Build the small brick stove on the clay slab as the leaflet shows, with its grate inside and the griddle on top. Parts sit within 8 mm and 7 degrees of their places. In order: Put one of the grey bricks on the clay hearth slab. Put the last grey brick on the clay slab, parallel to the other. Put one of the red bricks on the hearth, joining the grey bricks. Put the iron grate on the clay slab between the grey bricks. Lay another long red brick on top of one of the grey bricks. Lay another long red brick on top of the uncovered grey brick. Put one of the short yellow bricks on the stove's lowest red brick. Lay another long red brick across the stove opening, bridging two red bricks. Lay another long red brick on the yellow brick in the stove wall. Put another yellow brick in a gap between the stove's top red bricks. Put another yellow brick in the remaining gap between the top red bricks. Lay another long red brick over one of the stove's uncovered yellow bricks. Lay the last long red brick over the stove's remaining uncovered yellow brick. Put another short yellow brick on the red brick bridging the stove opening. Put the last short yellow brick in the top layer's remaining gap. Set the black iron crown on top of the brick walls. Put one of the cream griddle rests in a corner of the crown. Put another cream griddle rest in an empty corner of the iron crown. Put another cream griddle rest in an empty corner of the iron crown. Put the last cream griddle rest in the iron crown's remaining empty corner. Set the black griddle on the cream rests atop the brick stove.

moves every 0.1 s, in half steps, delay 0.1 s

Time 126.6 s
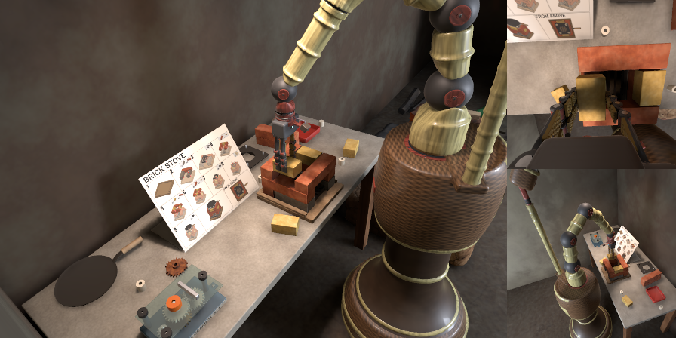C537 R515688509500600500562500579054e580536501

hold
R500500502
R498510502
R500526502
R502538502
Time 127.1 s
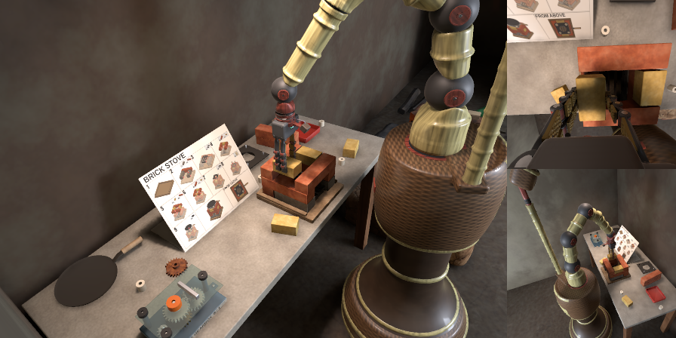C537 R515689509500600500562500579054e579537501

R504540502
R502534502
R502526500
R504516500
R502504500
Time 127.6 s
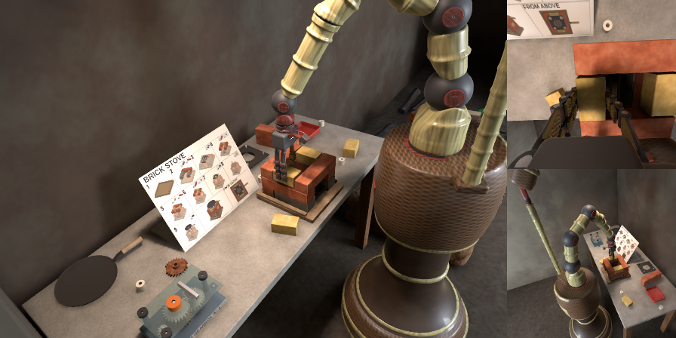C537 R514700510500600500562500579054e572543502

hold
R502496502
hold
R502500502500500500524
hold
hold
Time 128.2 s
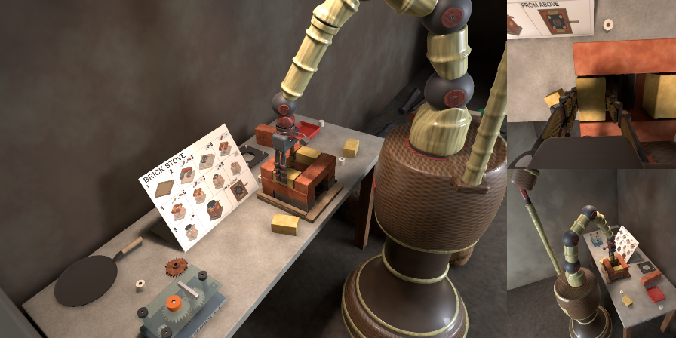C537 R514701510500600500562500579054e572543502

hold
hold
hold
hold
hold
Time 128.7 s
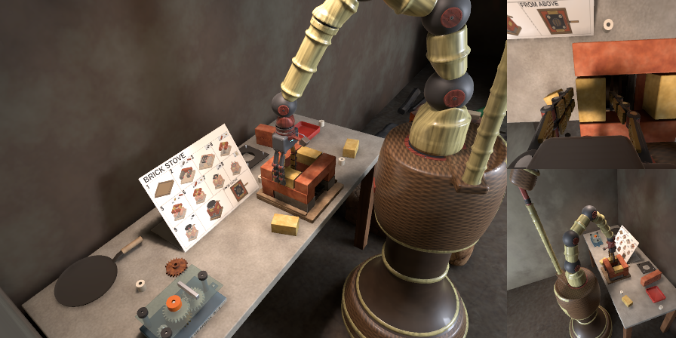C537 R514701510500600500562500579078e571544502

R504490500
R504466504
R501442512
R499434546500498500500
R499444582500496500500
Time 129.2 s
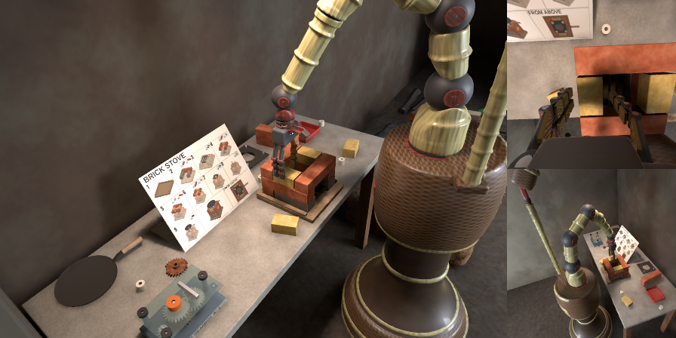C537 R514693511499600500562500579078e575540502

R497460608500496500500
R496474614500496498500
R496484616500494498500
R496488616
R498494616502496500500
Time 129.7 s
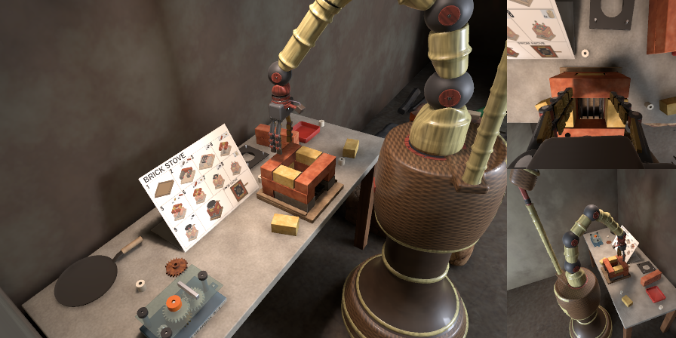C537 R513685542500600499558501581078e579538517

R498494616502494500500
R496500618502494500500
R496504616502496500500
R496508616502496500500
R496510616502494500500
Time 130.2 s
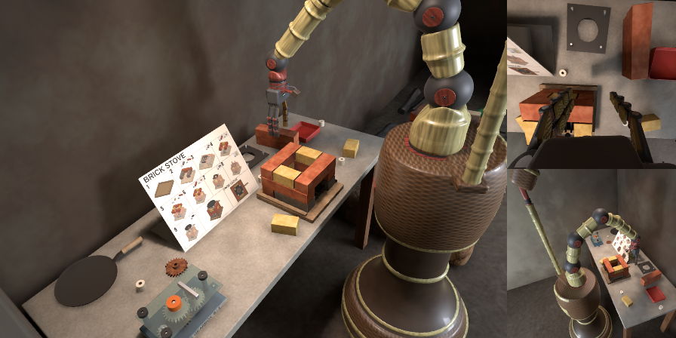C537 R511686573500600499554501584078e576545533

R496514614
R496518612504496500500
R497526606504496500500
R496532598504496500500
R497536584502496500500
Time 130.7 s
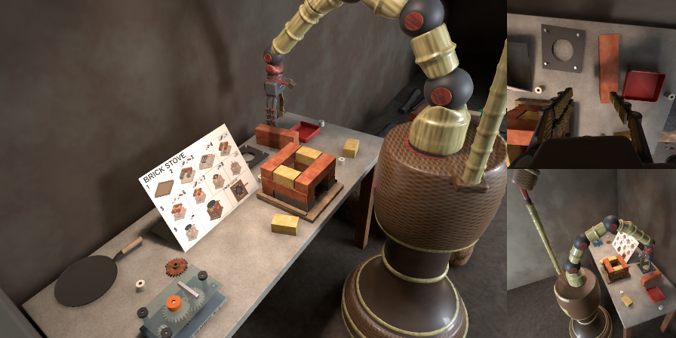C537 R510692603500600499551501586078e572557549

R499542568502496500500
R499544546
R500544524
R499526508
hold
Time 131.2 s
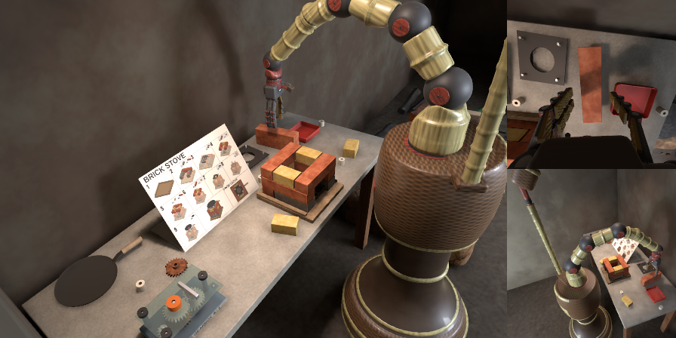C537 R509703614500600499549500587078e569568558

hold
hold
hold
hold
R500498496
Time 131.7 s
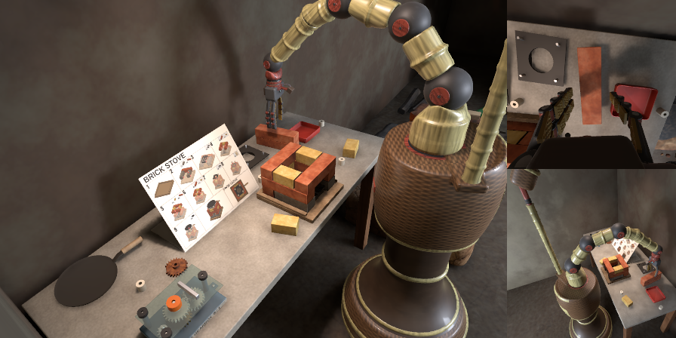C537 R509703614500600500549500587078e569568558

R501498494
hold
R502496496
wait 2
R502510500
R500524500
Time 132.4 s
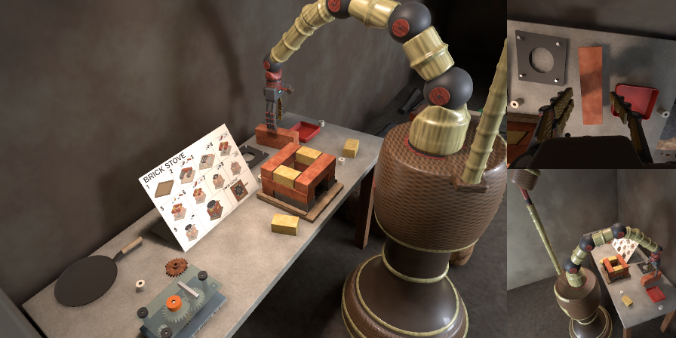C537 R509704614500600500549500587078e569568557

R500542500
R498548500
R502546498
R502532498
R502514498
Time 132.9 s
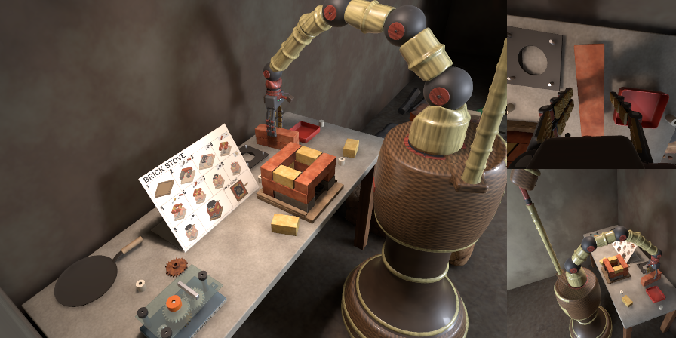C537 R509715614500600500549500587078e566575560

hold
hold
hold
hold
hold
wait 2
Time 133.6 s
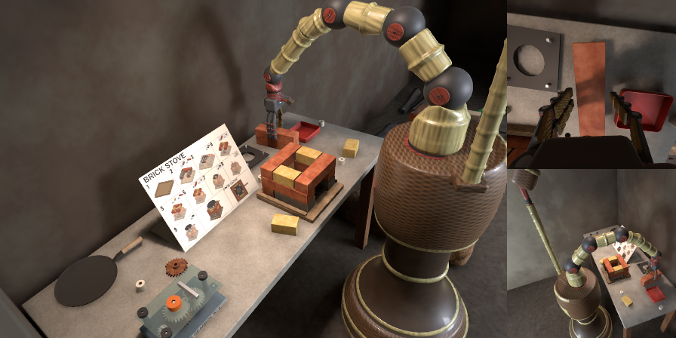C537 R509717614500600500549500587078e566577560

hold
R502496498500500500462
hold
hold
hold
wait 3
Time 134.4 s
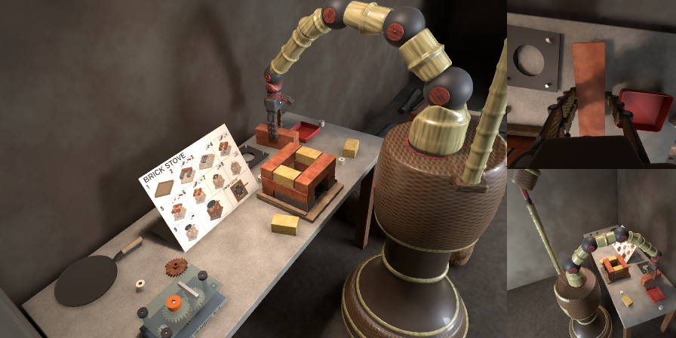C537 R509717614500600500549500587056e566577561

hold
hold
hold
R502482498
R502460496
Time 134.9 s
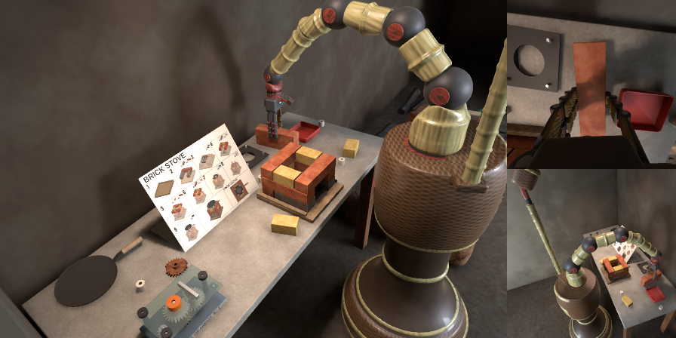C537 R509717614500600500549500587054e566577560

R501428488
R501402470502502502500
R503392448
R505398428500502500500
R503412414498504498500
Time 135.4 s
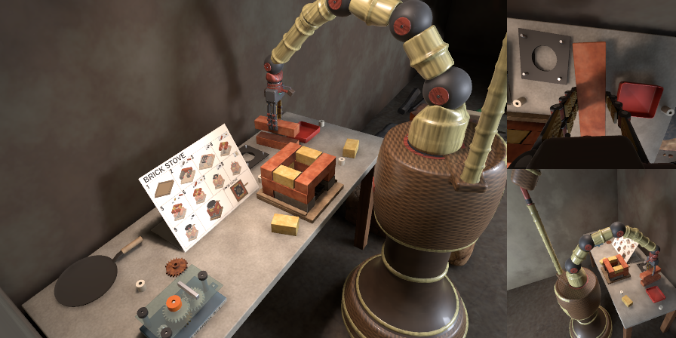C537 R510699607499600501550500586054e572559551

R504430404498504498500
R504440400498504500500
R507446394
R507450390500504500500
R508458388500504500500
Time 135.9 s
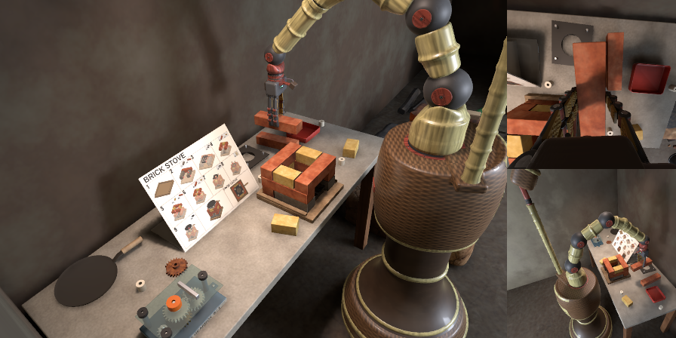C537 R511685584499600500553500585054e576546537

R506464388498504500500
R506470386498504498500
R506474386498504498500
R508478384498504500500
R508482384498504500500
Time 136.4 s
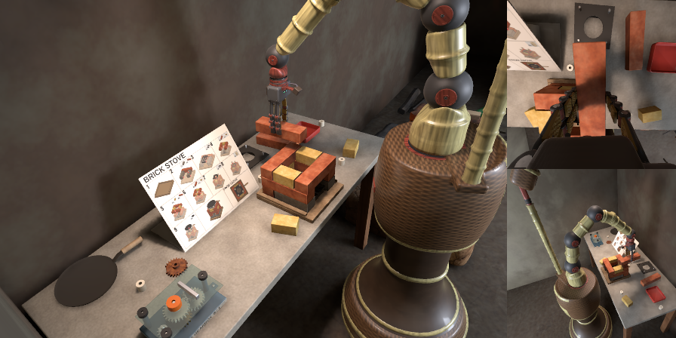C537 R512677552500600501557499582054e583535518

R508486384498504500500
R506492386498504500500
R505498392498504500500
R506504402498504500500
R507508414
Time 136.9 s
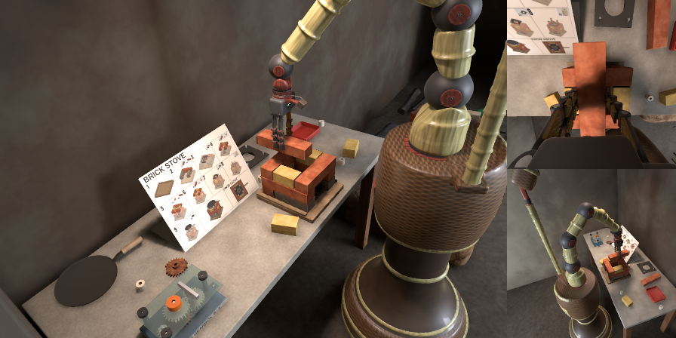C537 R514677526500600501560500580054e585532507

R505518432498502500500
R503526452
R503524472498502500500
R503508488
hold
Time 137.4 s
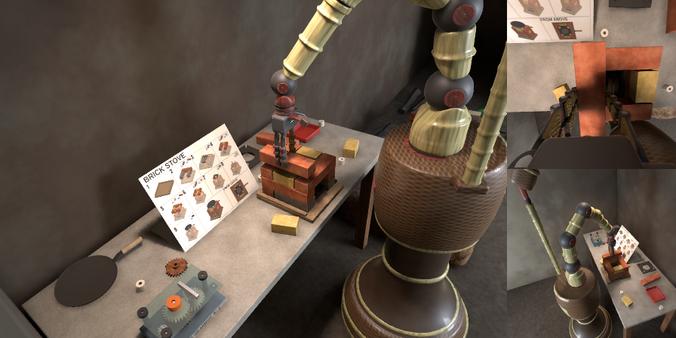C537 R515684509500600500561500579054e582534501

hold
hold
hold
hold
R500494504
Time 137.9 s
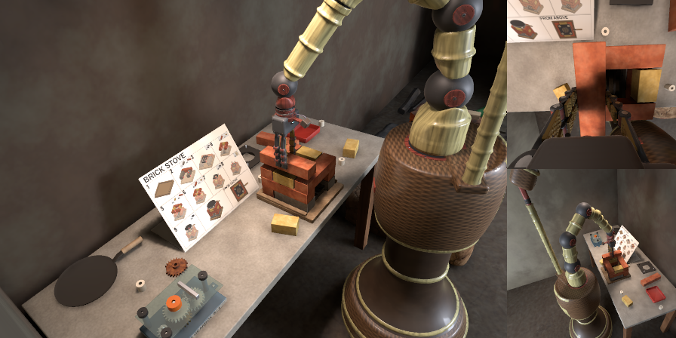C537 R515684509500600500561500579054e582534501

hold
hold
hold
R504504502
R502518502
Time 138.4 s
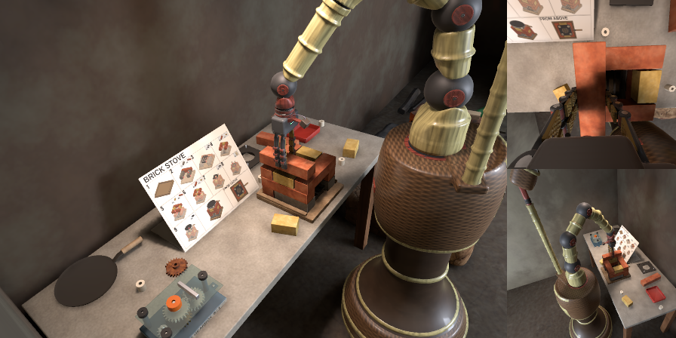C537 R515684509500600500561500579054e582534501

R502522502
R502514502
R504502500
hold
hold
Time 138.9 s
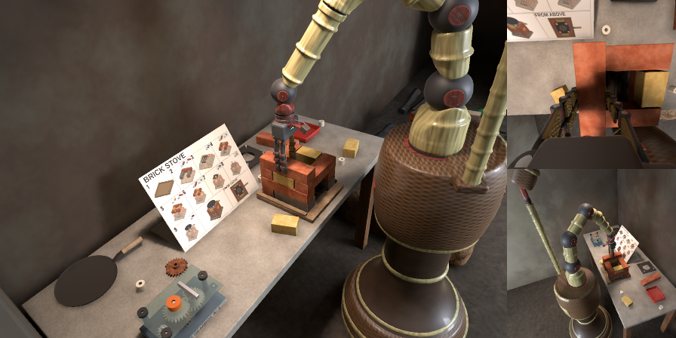C537 R515690509500600500561500579054e579537501

R502496502
R502500502500500500524
hold
hold
hold
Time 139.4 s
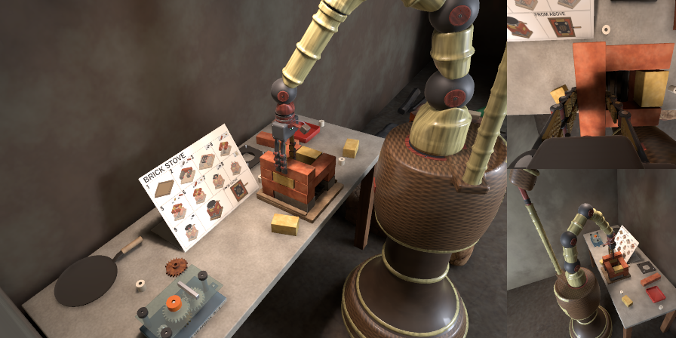C537 R515690509500600500561500579055e578537502

hold
hold
R504498500
hold
R502492500
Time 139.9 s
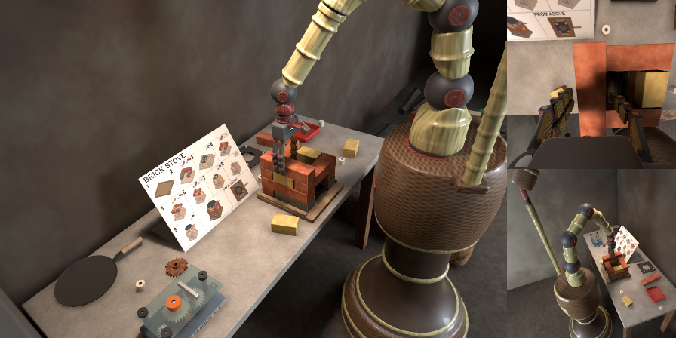C537 R515690509500600500561500579078e578537502

R502468502
R501442510
R502432538
R501442572500498500500
R498464598500496500500
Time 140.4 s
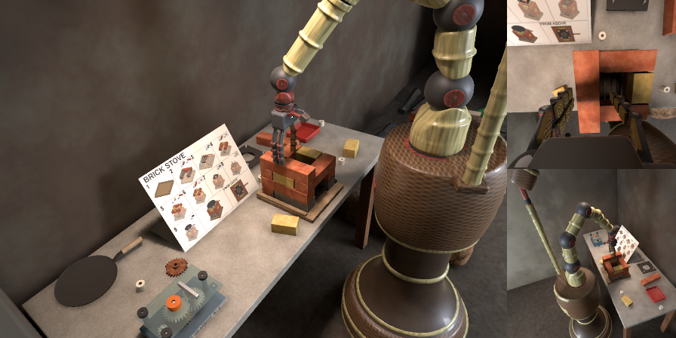C537 R514678517500600500561500579078e585532504

R497488610500496500500
R496502612500496500500
R494508612502494500500
R496516612
R499520610502496500500
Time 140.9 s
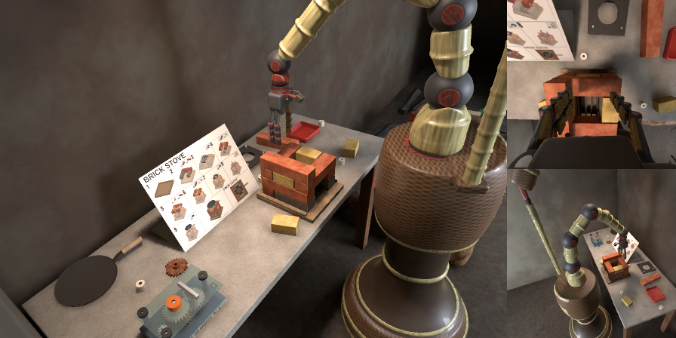C537 R513678543499600499558501582078e583534514

R499524610502494500500
R497528608
R497532608502496500500
R495534606502496500500
R495536604504494500500
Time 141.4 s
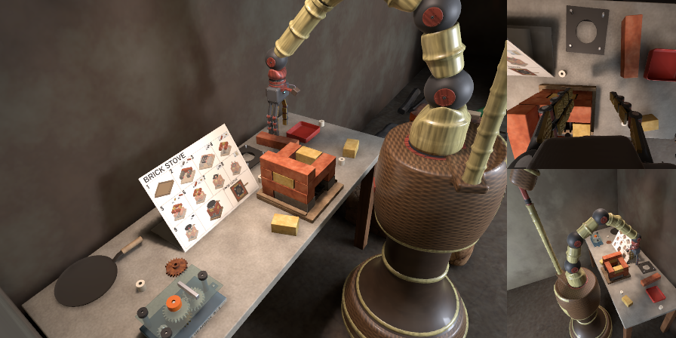C537 R511686574500600498554501584078e576545533

R497540602
R498544600502496500500
R496548598502496500500
R496554592502496500500
R498556582504496500500
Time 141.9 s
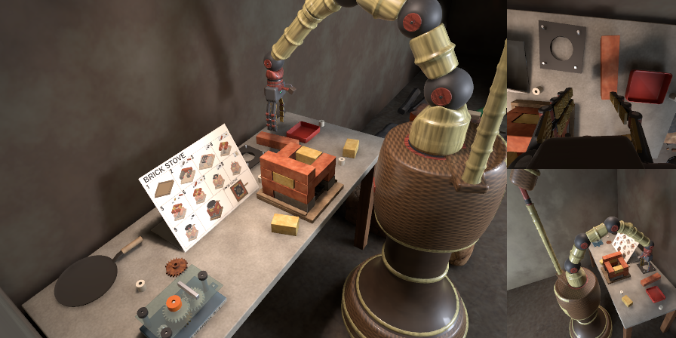C537 R510697599500600499551501586078e571557547

R497554568504496502500
R496554554
R498552534
R500546520502498500500
R499526506
